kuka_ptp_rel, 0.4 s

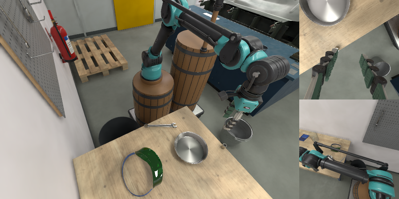R joints -86 31 90 0 90 -49, 262 681 163, 0 0 -100, -71 -71 0, 50. Camera 713 804 659, -33 -57 -75, -87 49 2

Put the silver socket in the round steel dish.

PTP_REL {A1 -0.16, A2 7.00, A3 5.35, A4 0.27, A5 0.21, A6 -27.92}
GRIP(43.7)
